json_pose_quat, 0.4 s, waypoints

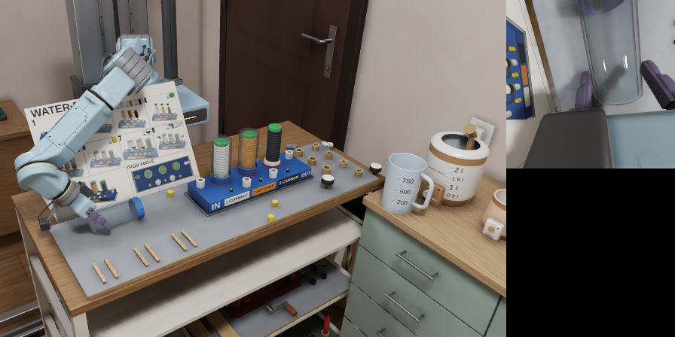R 530 -329 832, 20 58 -79, 97 2 26, 65. Base. Camera 1548 -616 1584, -69 52 -51, 58 81 5
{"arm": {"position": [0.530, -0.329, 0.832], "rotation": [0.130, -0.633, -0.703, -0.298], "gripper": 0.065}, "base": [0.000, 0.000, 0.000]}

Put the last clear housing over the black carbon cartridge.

{"arm": {"position": [0.530, -0.328, 0.832], "rotation": [0.127, -0.633, -0.704, -0.298], "gripper": 0.048}}
